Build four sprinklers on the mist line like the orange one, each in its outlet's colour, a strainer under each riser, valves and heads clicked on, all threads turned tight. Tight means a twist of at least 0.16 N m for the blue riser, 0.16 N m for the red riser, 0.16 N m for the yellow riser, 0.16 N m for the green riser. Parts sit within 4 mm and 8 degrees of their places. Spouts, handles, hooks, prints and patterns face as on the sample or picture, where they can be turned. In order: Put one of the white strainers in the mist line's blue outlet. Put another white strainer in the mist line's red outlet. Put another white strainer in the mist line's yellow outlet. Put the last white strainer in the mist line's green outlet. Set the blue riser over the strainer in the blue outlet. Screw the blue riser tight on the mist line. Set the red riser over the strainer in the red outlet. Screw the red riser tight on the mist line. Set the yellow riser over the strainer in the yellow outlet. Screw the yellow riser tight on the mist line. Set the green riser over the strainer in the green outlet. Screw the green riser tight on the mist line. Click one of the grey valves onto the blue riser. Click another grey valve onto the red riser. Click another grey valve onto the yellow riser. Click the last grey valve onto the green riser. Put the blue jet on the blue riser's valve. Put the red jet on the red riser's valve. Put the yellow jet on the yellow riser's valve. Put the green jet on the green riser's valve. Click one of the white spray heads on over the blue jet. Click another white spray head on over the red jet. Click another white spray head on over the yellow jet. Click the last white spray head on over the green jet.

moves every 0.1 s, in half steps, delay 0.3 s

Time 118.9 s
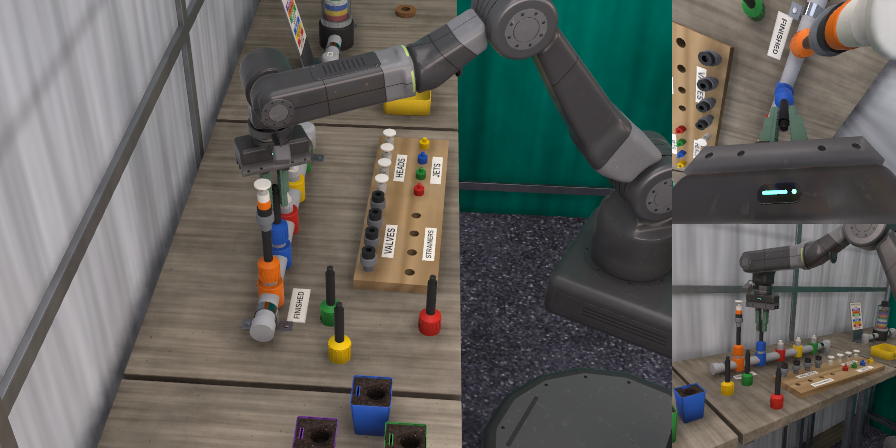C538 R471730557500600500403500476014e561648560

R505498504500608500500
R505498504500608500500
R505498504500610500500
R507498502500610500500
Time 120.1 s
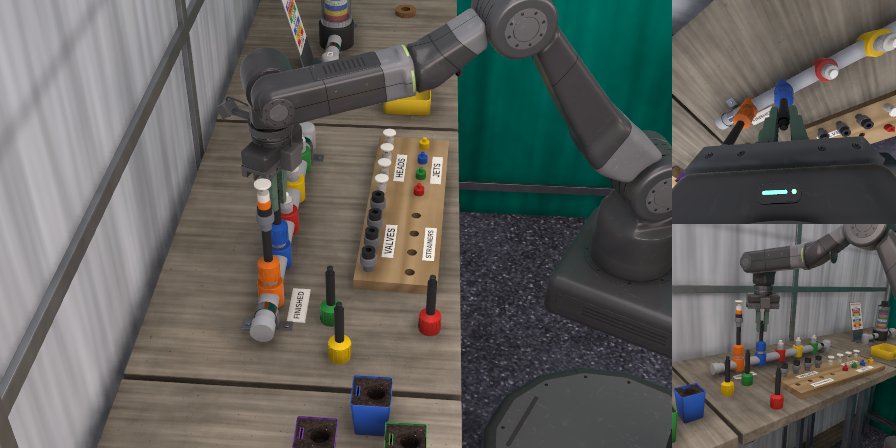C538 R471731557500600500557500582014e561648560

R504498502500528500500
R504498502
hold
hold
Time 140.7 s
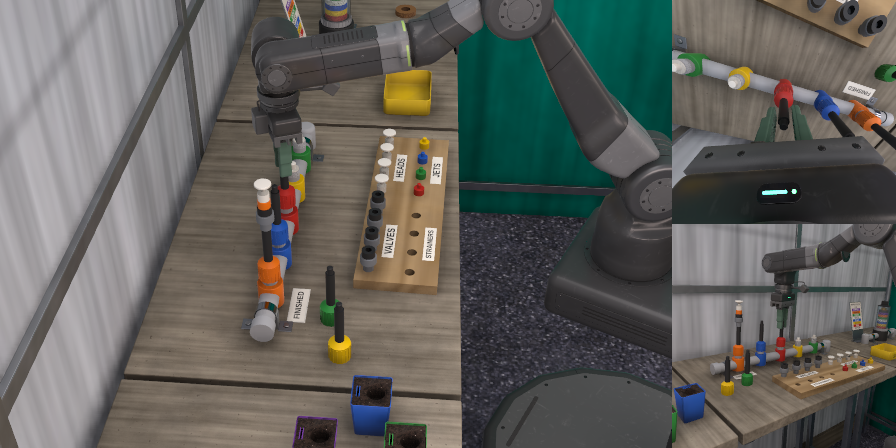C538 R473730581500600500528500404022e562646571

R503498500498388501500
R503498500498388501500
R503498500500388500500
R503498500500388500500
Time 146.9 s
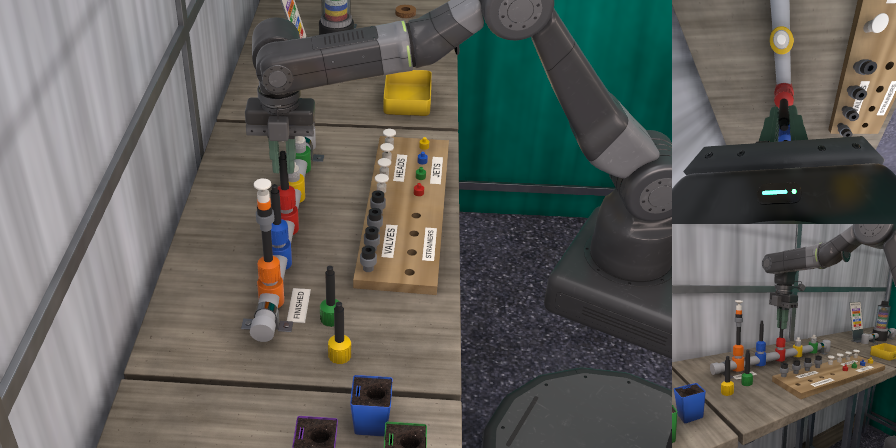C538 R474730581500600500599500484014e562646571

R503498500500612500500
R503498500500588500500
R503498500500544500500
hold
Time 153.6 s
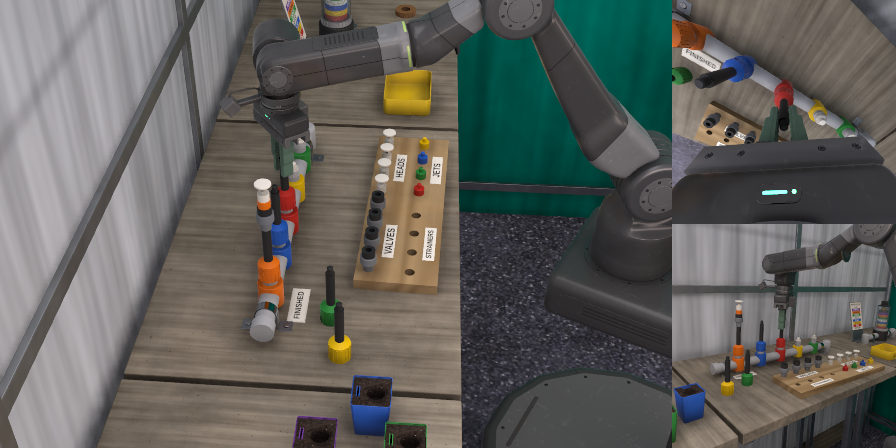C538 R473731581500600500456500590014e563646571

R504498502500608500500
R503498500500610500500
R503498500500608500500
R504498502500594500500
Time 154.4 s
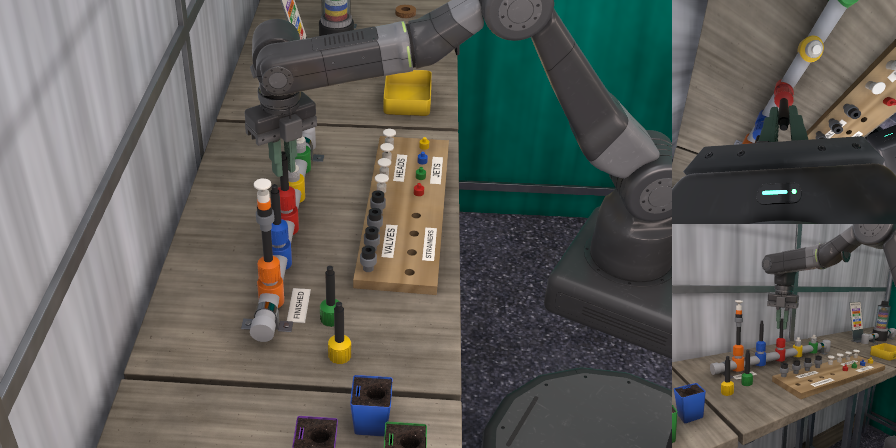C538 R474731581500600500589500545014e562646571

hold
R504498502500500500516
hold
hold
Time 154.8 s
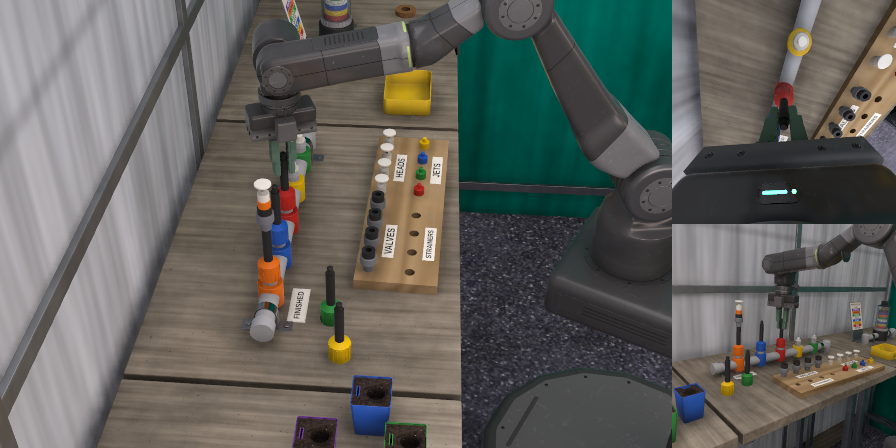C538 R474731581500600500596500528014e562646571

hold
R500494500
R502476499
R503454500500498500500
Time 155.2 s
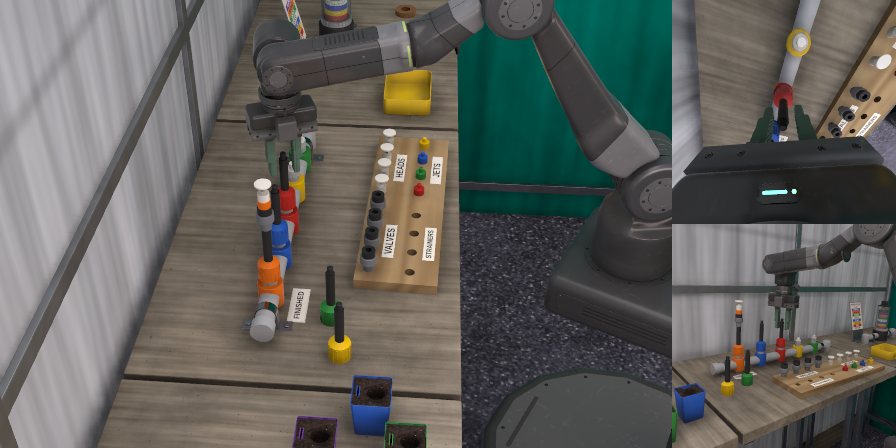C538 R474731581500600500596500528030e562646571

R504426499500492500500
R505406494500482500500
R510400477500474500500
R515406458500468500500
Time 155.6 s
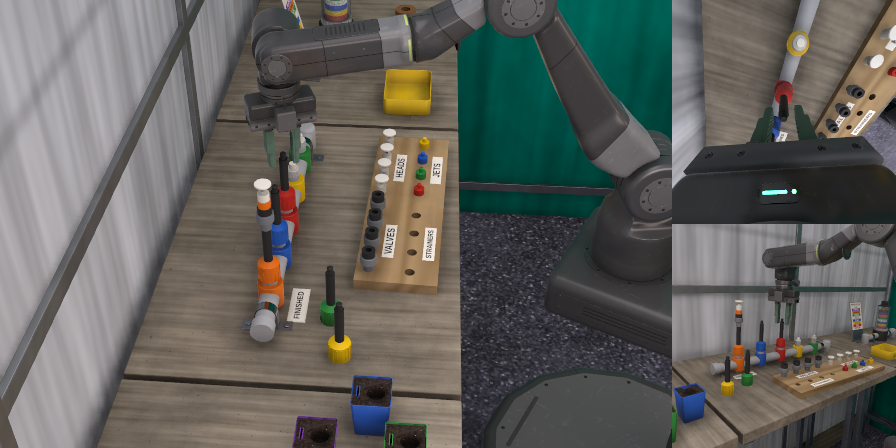C538 R474724581500600500596500529030e563645571

R524428433500466500500
R530458414500466500500
R532492404500466500500
R534520403500466500500
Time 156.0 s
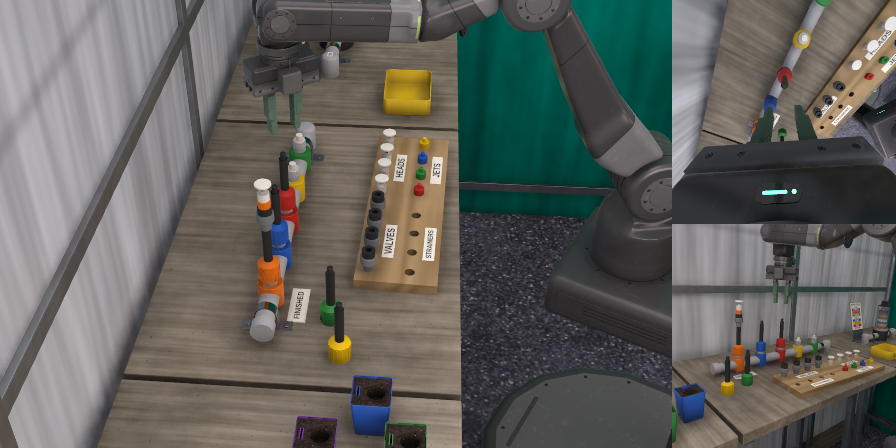C538 R476704574500600500588500548030e568642569

R532536407500466500500
R532546410500466500500
R530552411499466498500
R531552413499466498500
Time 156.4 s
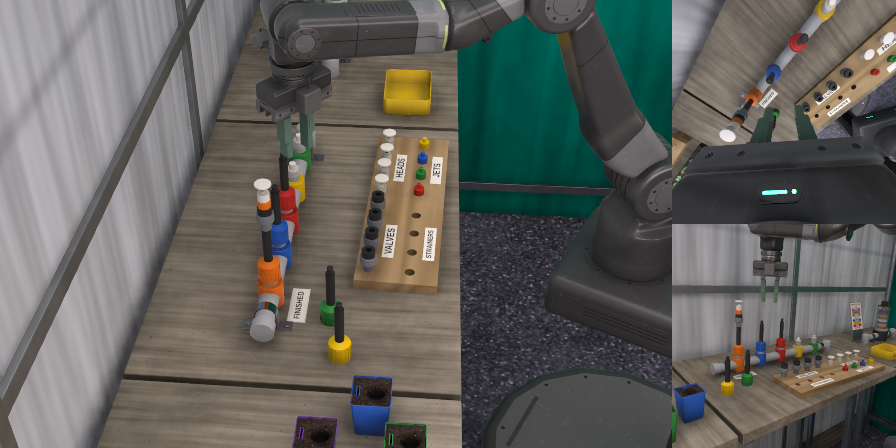C538 R482704553500600500573500569030e574639562

R531554413498466501500
R531554413498466501500
R531552413500466500500
R528552412500466500500
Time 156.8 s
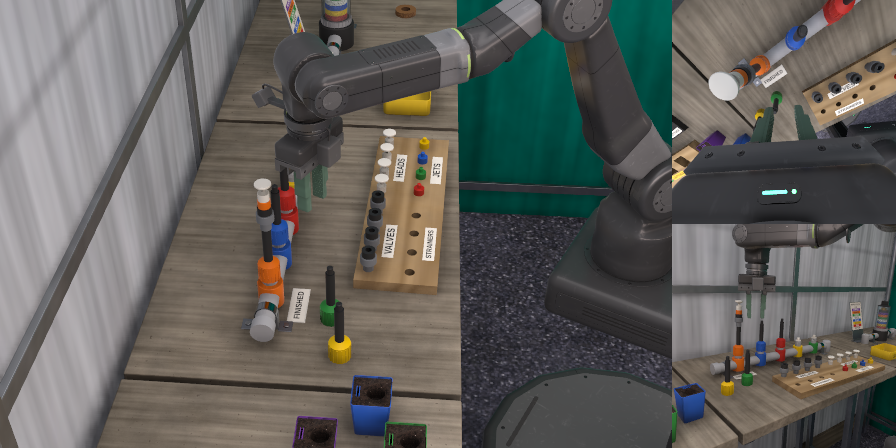C538 R488715534500600501553499585030e577639554

R528550418498466501500
R525544428497466500500
R518532448499472498500
R513520467500480500500
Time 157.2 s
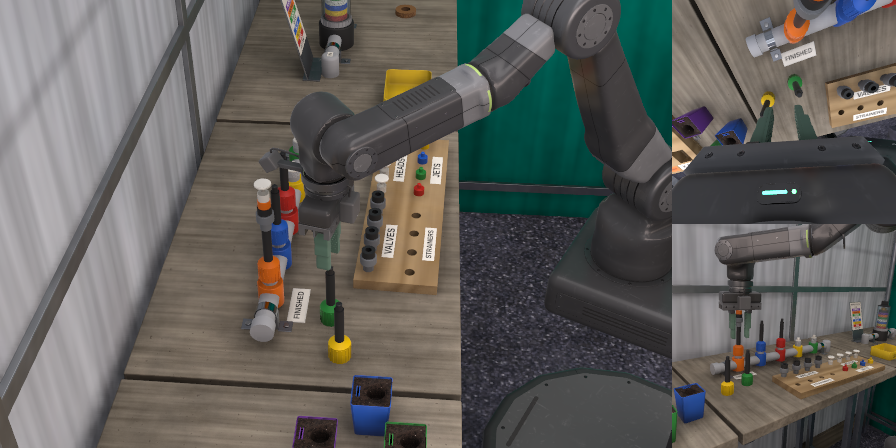C538 R494727515500600501529499596030e577641546

R506508485498488501500
hold
R501498502500500500500
hold
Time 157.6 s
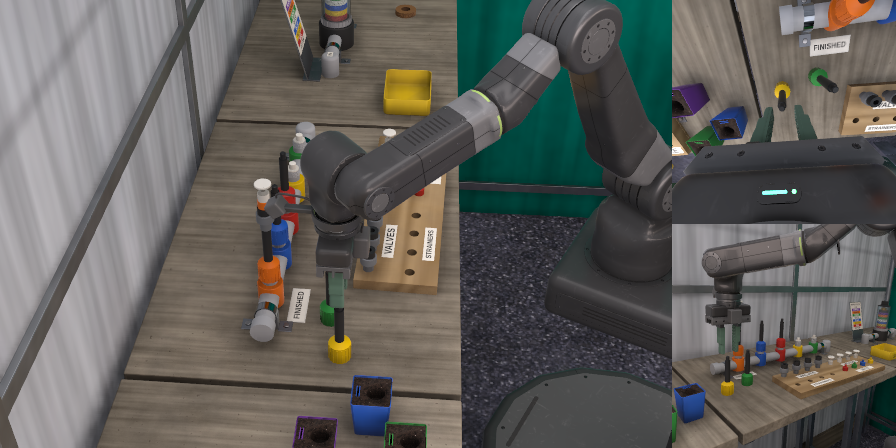C538 R497734504500600500511500599030e577643540

R501502502
R501522502
R501546502
R501554502
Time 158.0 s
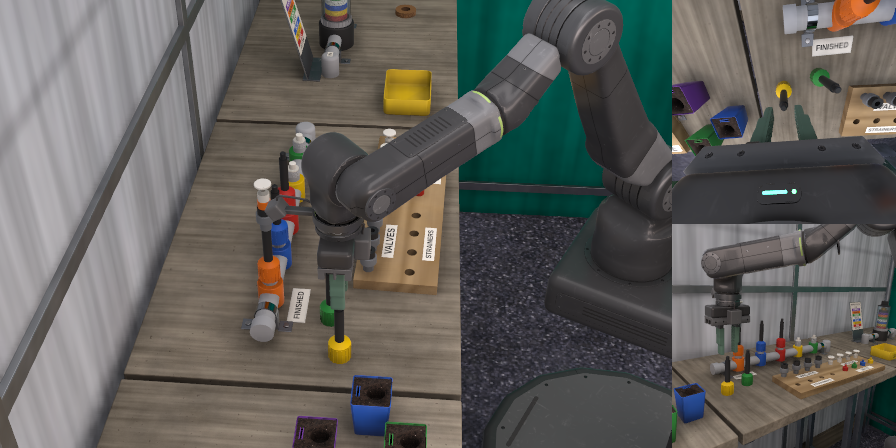C538 R497734504500600500510500600030e577643539

R501546502
R501526502
hold
R503498500
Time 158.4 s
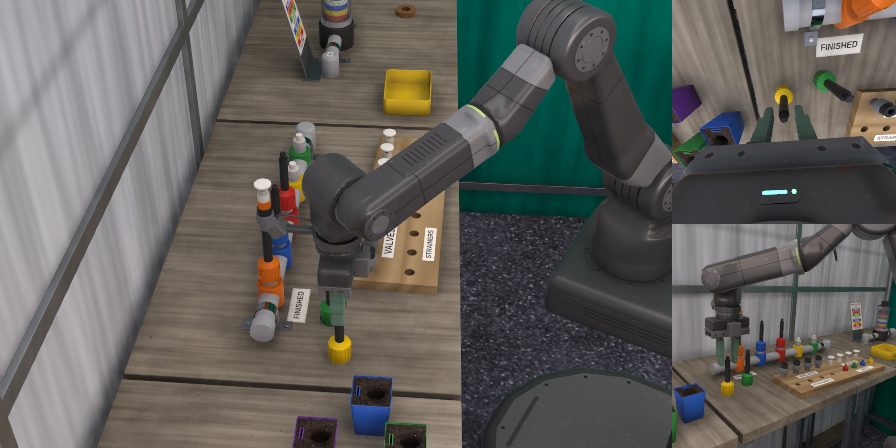C538 R497743504500600500510500600030e575645538

hold
R503500500500500500478
hold
R501498502
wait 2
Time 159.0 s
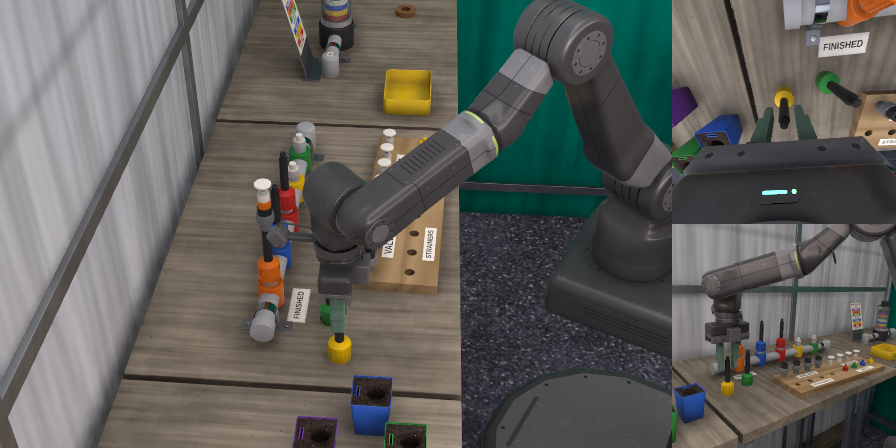C538 R497745504500600500510500600030e574646537

hold
R501494502
R501476502500494500500
R502450503500488500500
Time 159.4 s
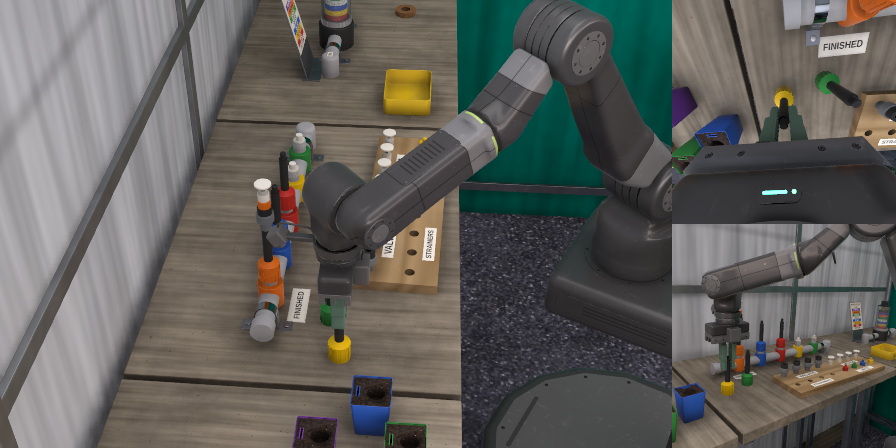C538 R497745504500600500510500600014e574646537

R505418506500486500500
R507398512500484500500
R511392527500482500500
R518402547500482500500
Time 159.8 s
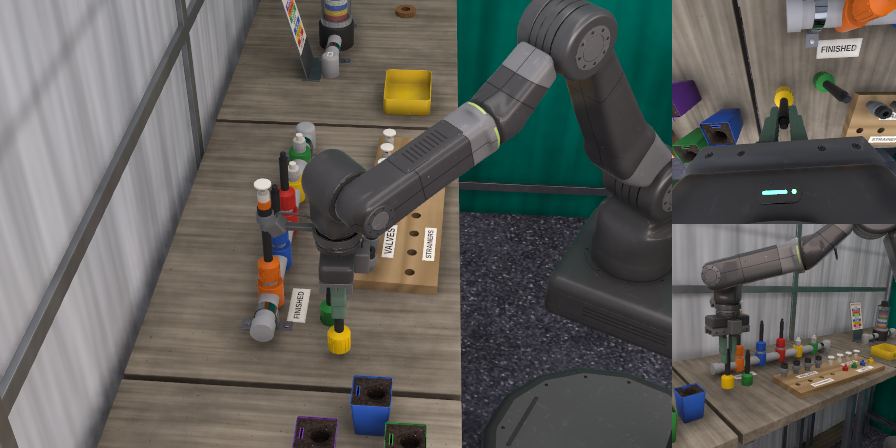C538 R497738504500600500504500600014e575645538

R527436575500484500500
R530472598500484500500
R519494609500482500500
R501504613500482500500
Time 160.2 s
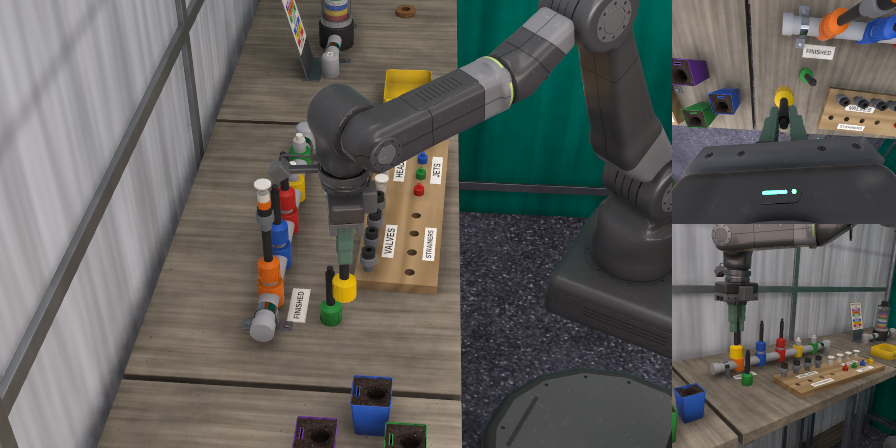C538 R500717512500600500491500600014e583638545

R483506612502484499500
R471506610502484499500
R463506609500482500500
R460506609501482502500
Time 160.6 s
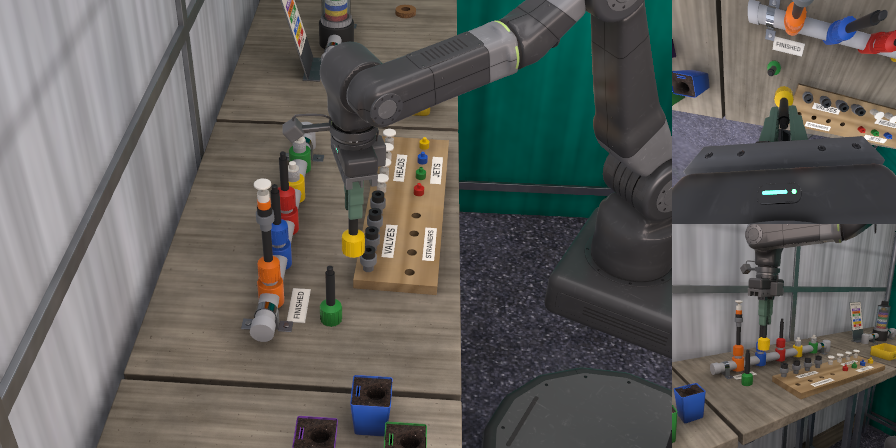C538 R502716535500600499478501598014e589632556

R459504607501484502500
R459504607501484502500
R459504607500482500500
R459504607500482500500
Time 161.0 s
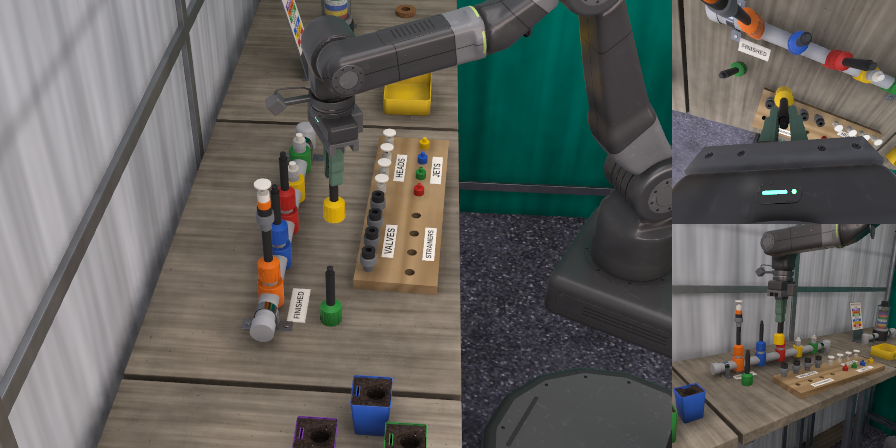C538 R494718559500600500466500594014e584633563

R459504607501484502500
R461506603501484502500
R465506595501482502500
R469508582501482502500
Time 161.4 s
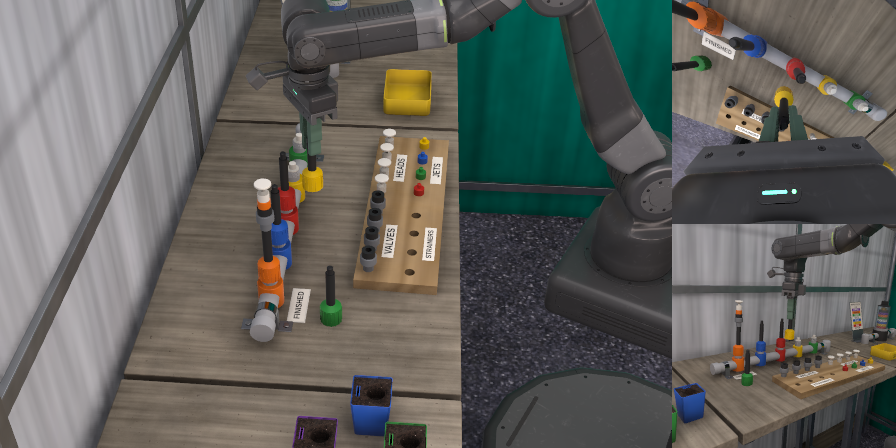C538 R485719582500600499454501589014e575637571

R480510559503486500500
R490510536502490499500
R497504515
hold
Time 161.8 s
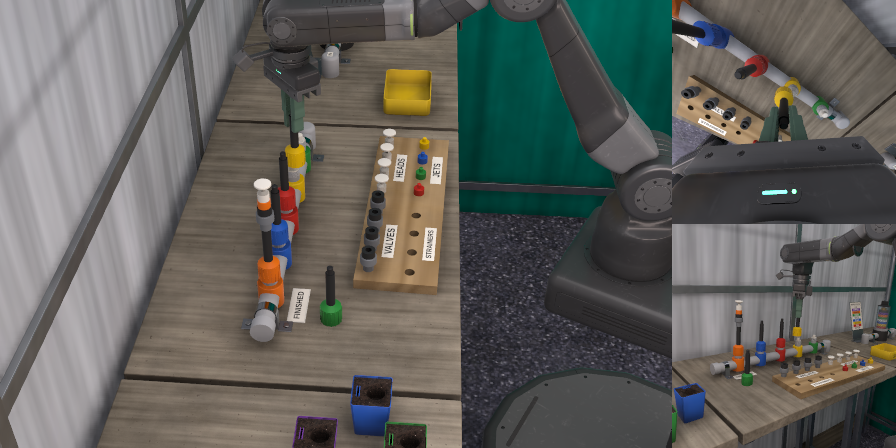C538 R477721601500600500443500582014e566643579

hold
hold
hold
hold
R501502502
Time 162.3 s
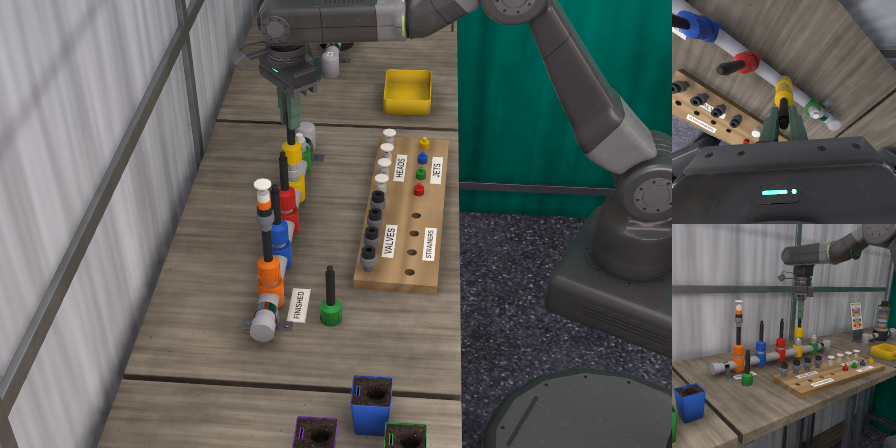C538 R476722604501600500440500580014e564645581

R501506502
R503510500
R504512499
R503514500
R503516500
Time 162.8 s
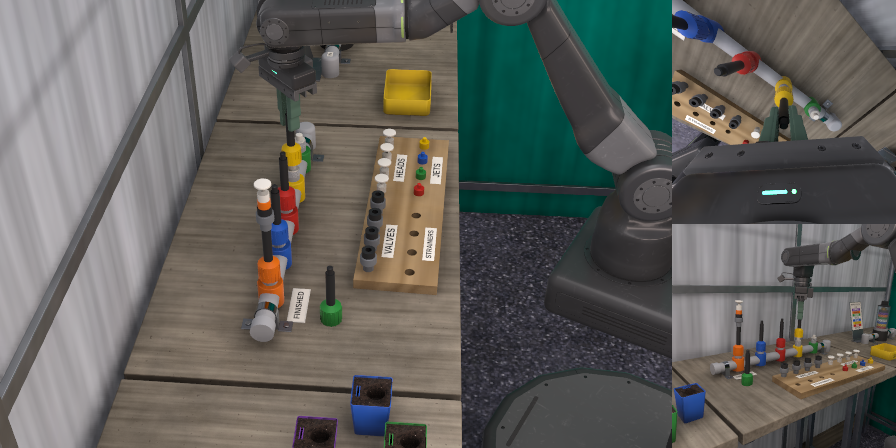C538 R476723604501600500440500580014e563645581

R503518500
R503518500498506501500
R503510500500544503500
R503502500501586502500
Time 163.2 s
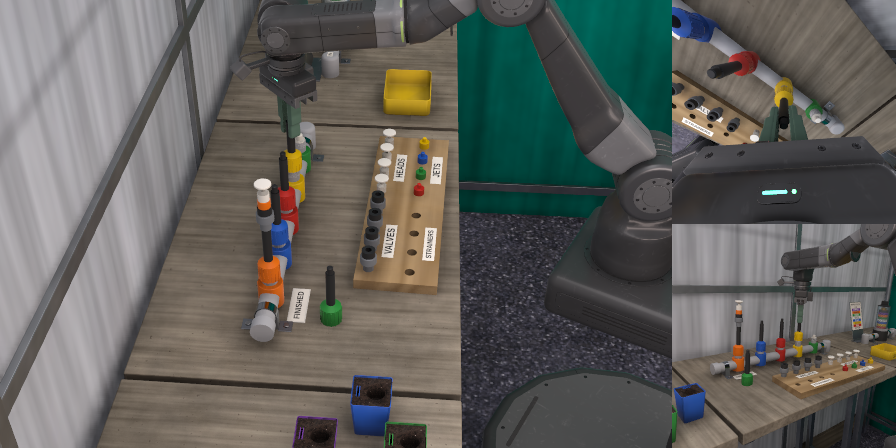C538 R476727604501600500440500580014e563646581

R503502500500606500500
R503502500500610500500
R503502500500610500500
R503502500500610500500
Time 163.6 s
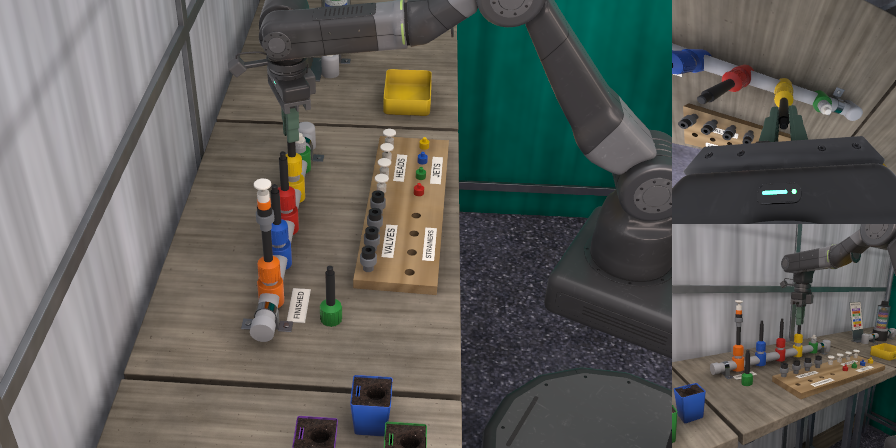C538 R476729604500600500478500598014e562646581

R503502500500610500500
R501502502500610500500
R503502500500610500500
R503502500500610500500
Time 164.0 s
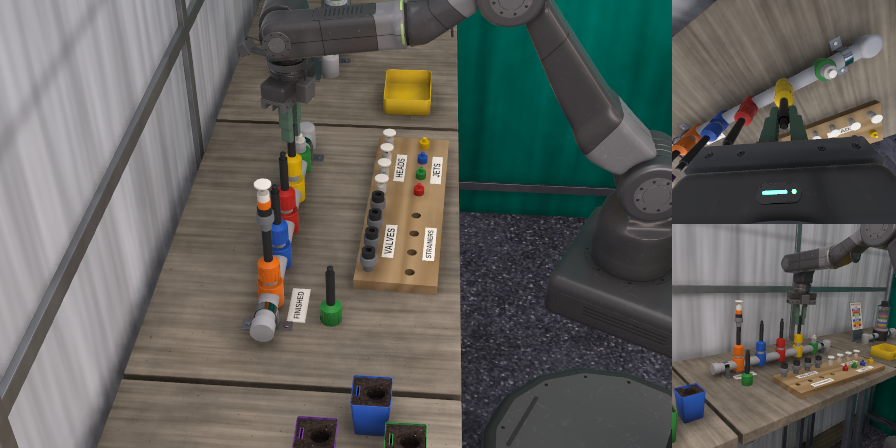C538 R476729604500600500556500583014e562646581

R503502500500610500500
R503502500500610500500
R503502500500610500500
R503502500500610500500
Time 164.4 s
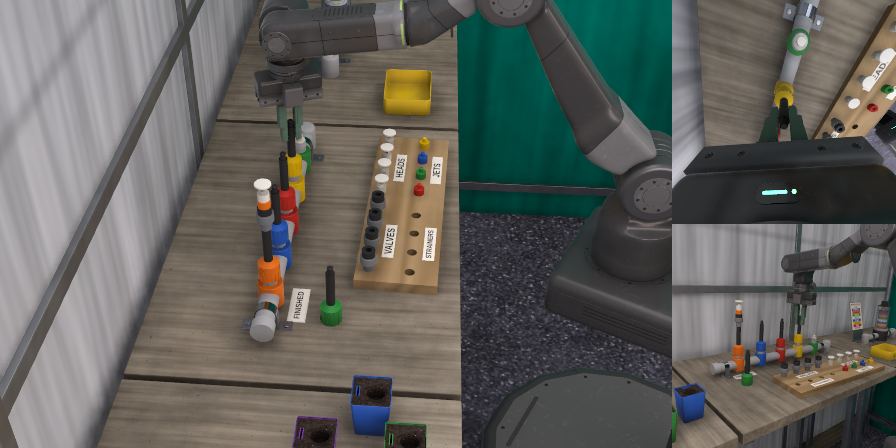C538 R476729604500600500599500517014e562646581

R503502500500610500500
R504502502500610500500
R504502502500610500500
R503502500500602500500
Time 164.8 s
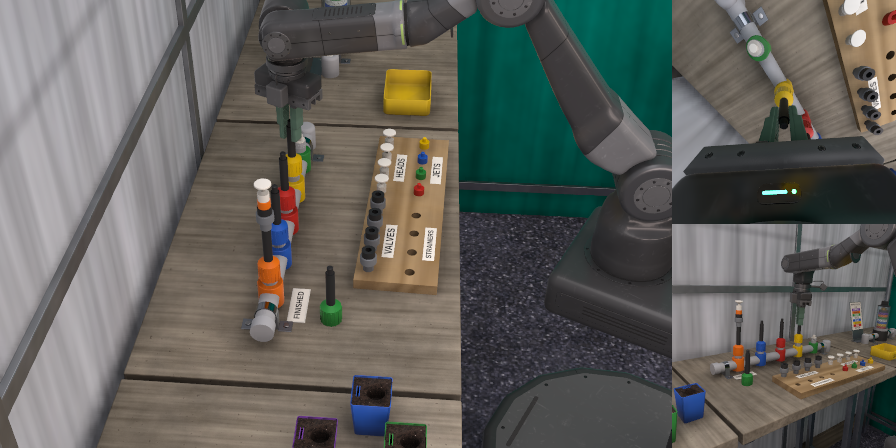C538 R476729604500600500580500440014e562646581

R503502500500564500500
R503502500500524500500
hold
hold
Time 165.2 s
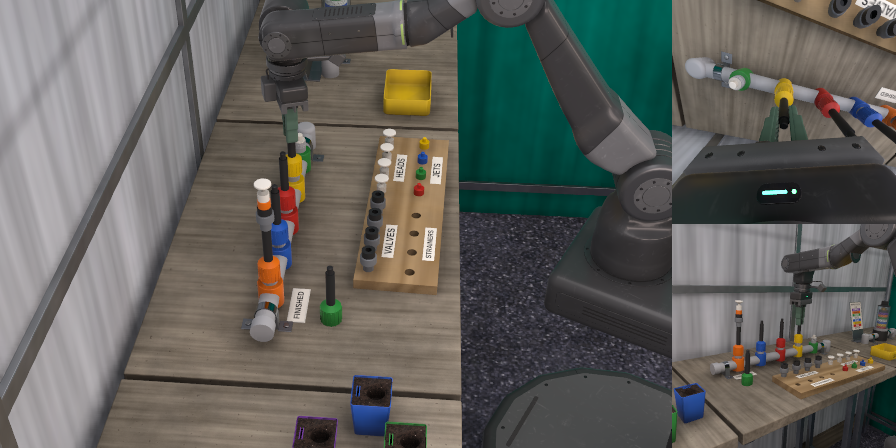C538 R476729604500600500519500402014e562646581

R503502500500502500510
R503502500500502500508
R503502500500500500500
hold
hold
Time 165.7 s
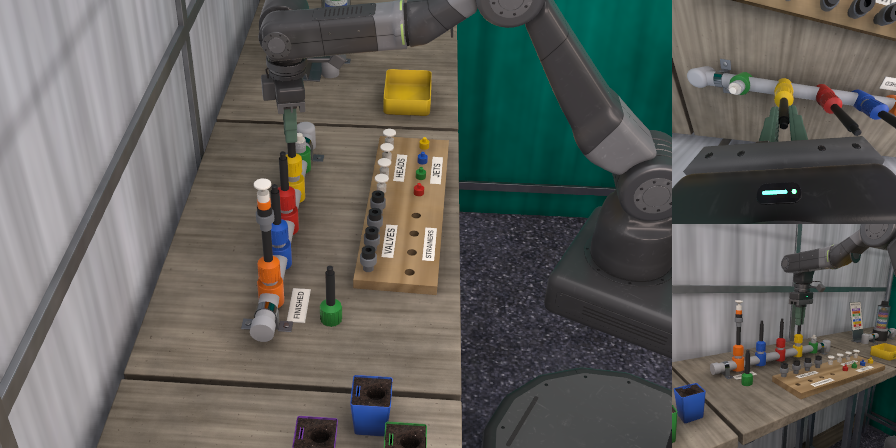C538 R476729604500600500514500401014e562646581

hold
R506496501500492500500
R503498500500454500500
R503498500500412500500
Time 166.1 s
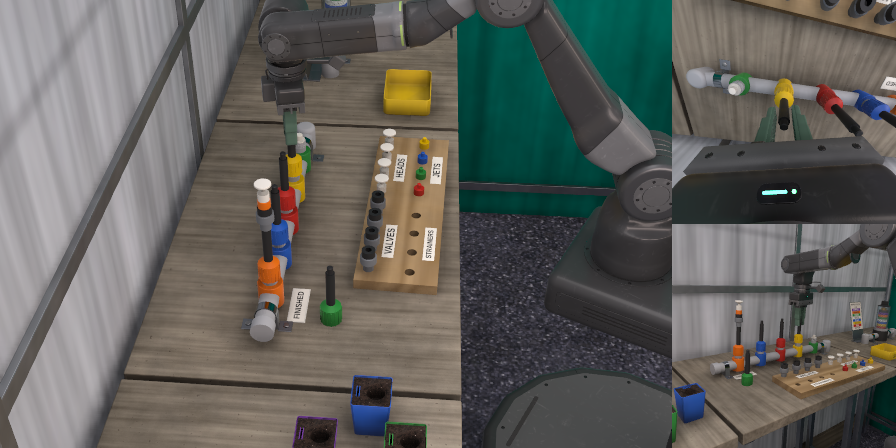C538 R476730604500600500514500401022e562646581

R503498500500392500500
R503498500500390500500
R503498500500388500500
R503498500500388500500
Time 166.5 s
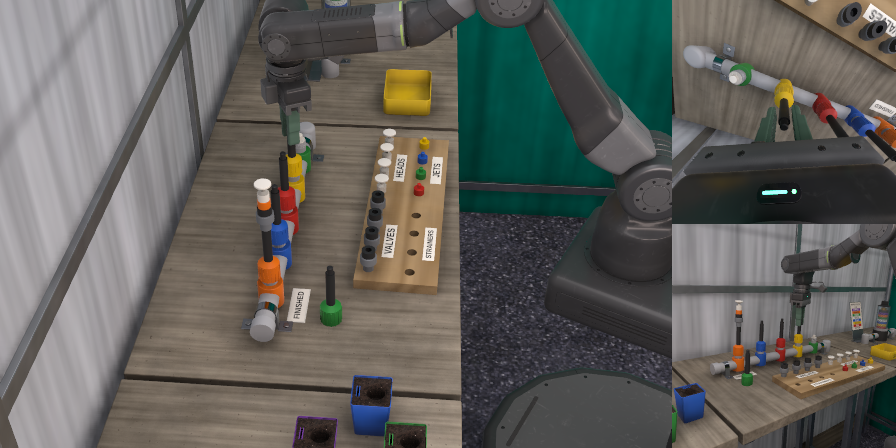C538 R476729604500600500546500411022e562646581

R503498500500388500500
R503498500500388500500
R503498500500388500500
R503498500500388500500
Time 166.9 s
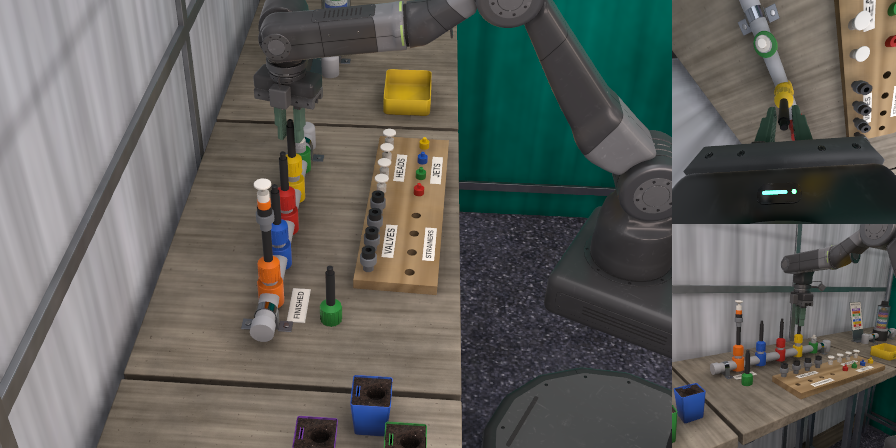C538 R476729604500600500597500474022e562646581

R503498500500388500500
R503498500500388500500
R503498500499388498500
R504498502499390498500
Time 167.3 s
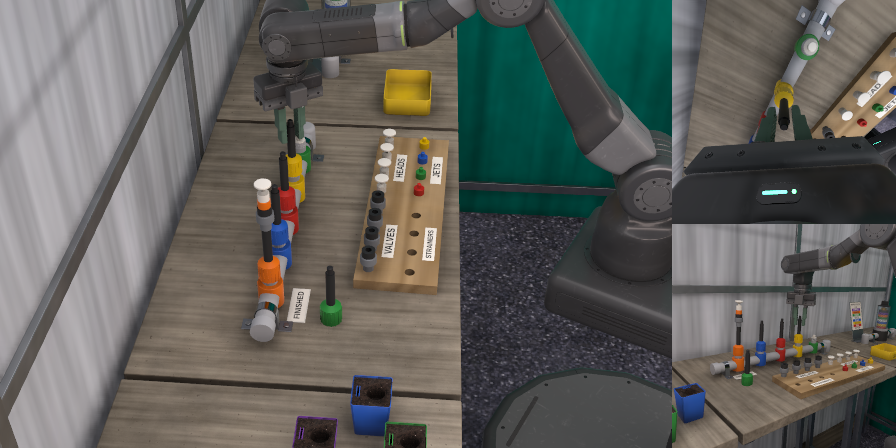C538 R476729604500600500584500554022e562646581

R502498503500390500500
R503498500500388500500
R502498499500388500500
R503498500500388500500
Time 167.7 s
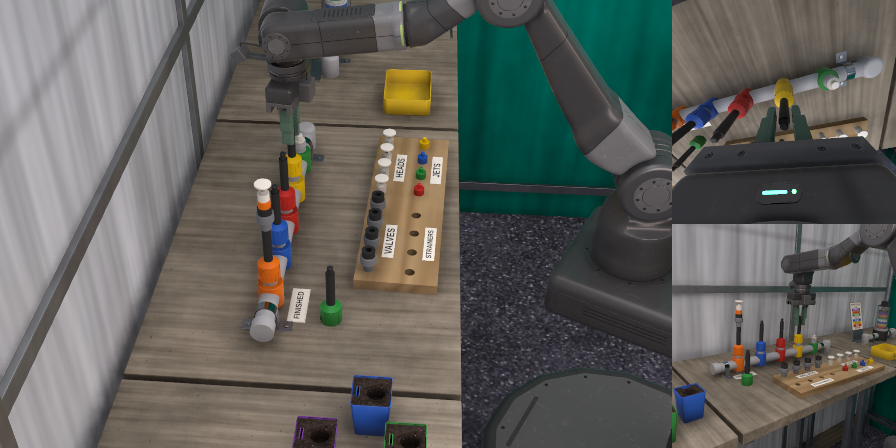C538 R476729604501600500517500599022e562646581

R503498500498388501500
R503498500498388501500
R503498500500388500500
R503498500501388502500
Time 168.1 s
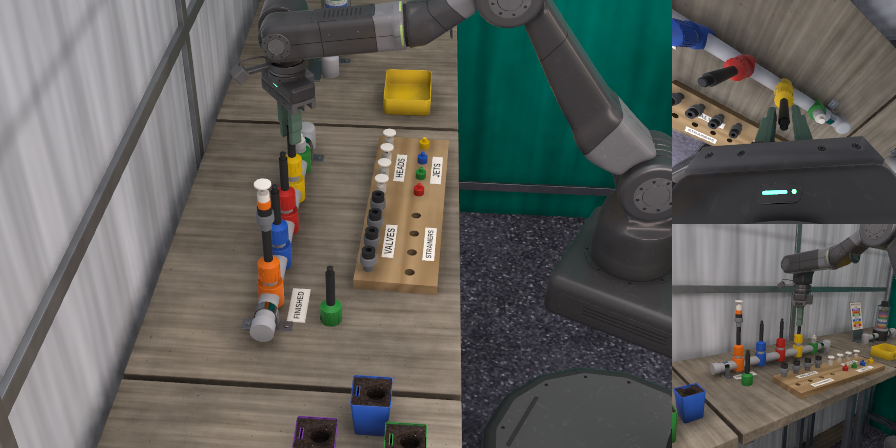C538 R476729604500600500438500579022e562646581

R503500500500388500500
R503498500500388500500
R501498502500388500500
R503498500500388500500
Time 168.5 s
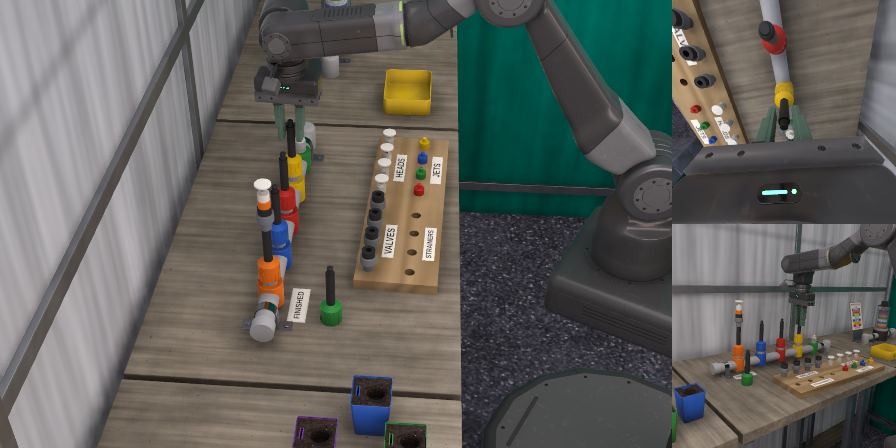C538 R476729604500600500400500507022e562646581

R503498500500390500500
R503498500498396501500
R503498500498434501500
hold
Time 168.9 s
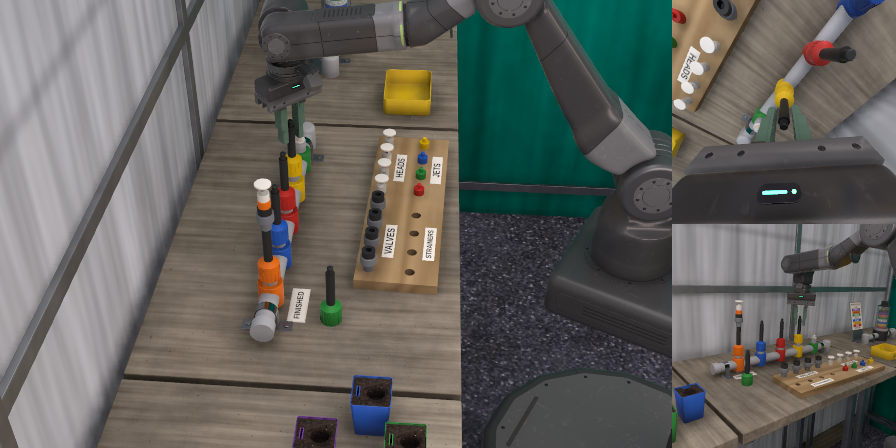C538 R476729604500600500428500431022e562646581

hold
R503498500500500500500
hold
R503498500500500500486
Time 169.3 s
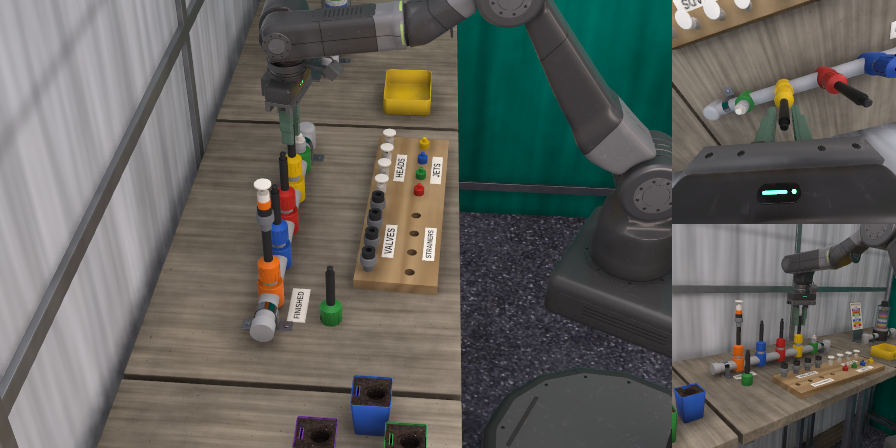C538 R476729604500600500470500405022e562646581

hold
hold
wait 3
R501498502501508502500
R501498502501546502500
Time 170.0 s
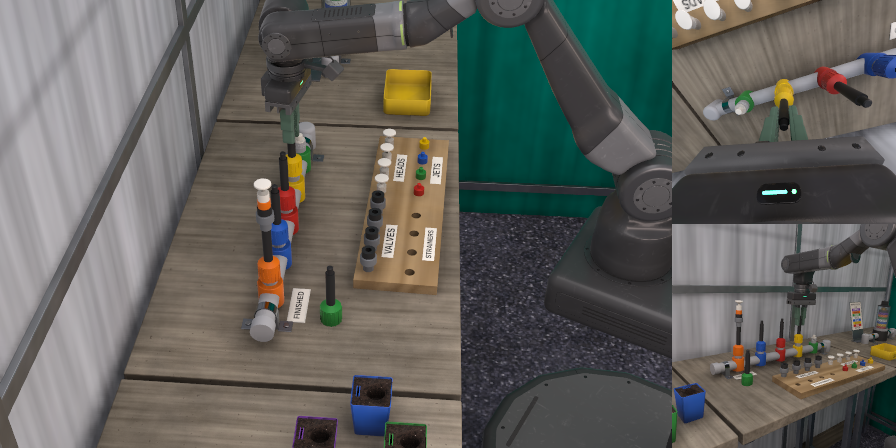C538 R476729604500600500470500405014e562646581

R501498502500588500500
R503498500500608500500
R503498500501612502500
R503498500500612500500
R502498503500612500500
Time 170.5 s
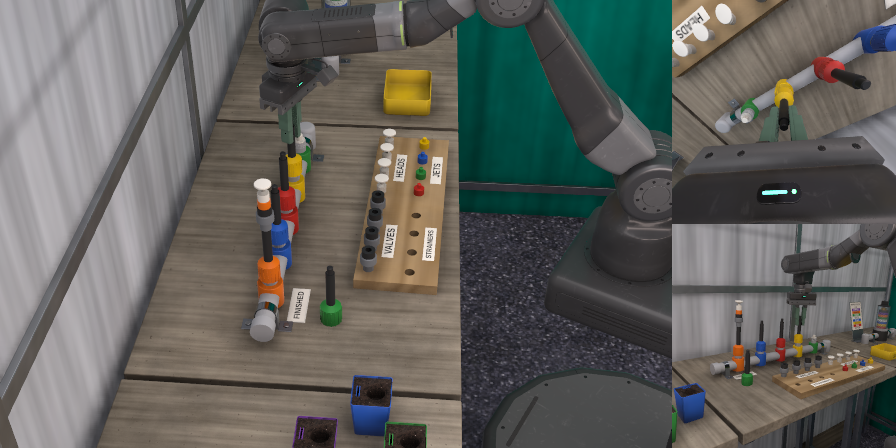C538 R476729604500600500440500420014e562646581

R504498502500612500500
R504498502500612500500
R504498502500612500500
R504498502500612500500
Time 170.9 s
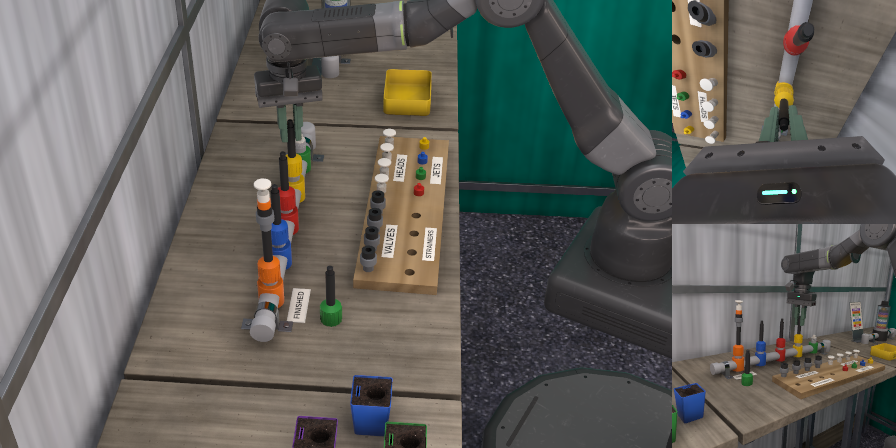C538 R476729604500600500400500490014e562646581

R504498502500612500500
R504498502500612500500
R504498502500612500500
R504498502500612500500
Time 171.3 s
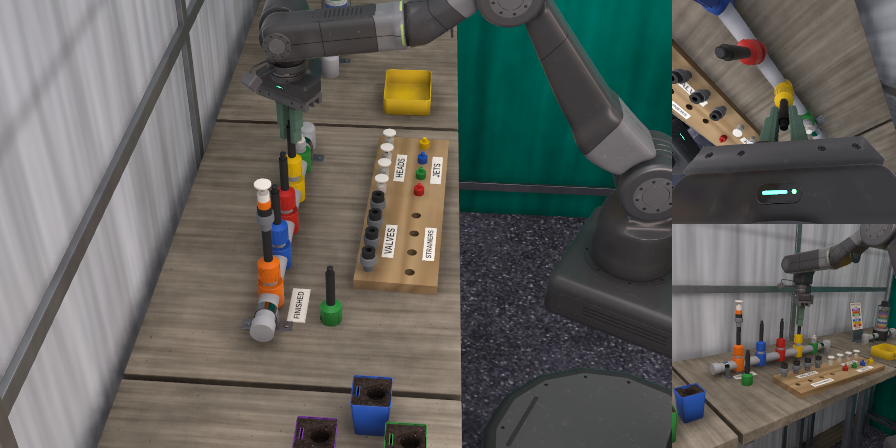C538 R476729604500600500426500567014e562646581

R504498502500612500500
R504498502500612500500
R503498500500612500500
R503498500500612500500
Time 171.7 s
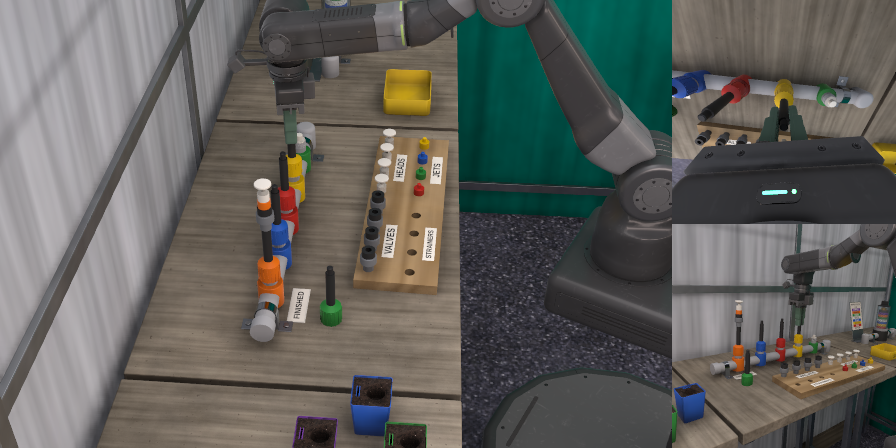C538 R476729604500600500500500600014e562646581

R503498500500612500500
R503498500500612500500
R503498500500612500500
R503498500500612500500
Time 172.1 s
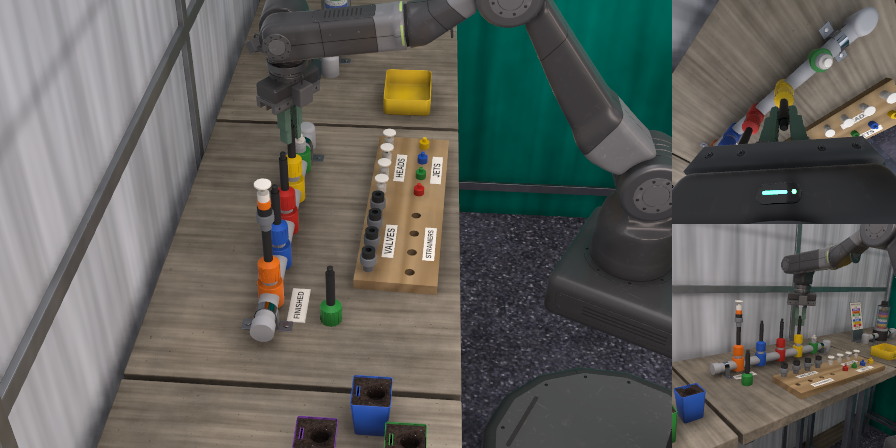C538 R476730604500600500574500567014e562646581

R503498500500612500500
R503498500500612500500
R503498500500612500500
R503498500500612500500
